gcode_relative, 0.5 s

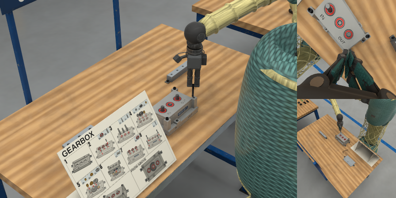R 520 -331 153, 0 0 -100, 44 -90 0, 4. Base. Camera -146 1079 1242, 43 -68 -60, -85 -52 -2

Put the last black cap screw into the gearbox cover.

G91 G1 X-3.4 Y-1.5 Z-8.8 A0.0 B0.0 C0.0 S0.0
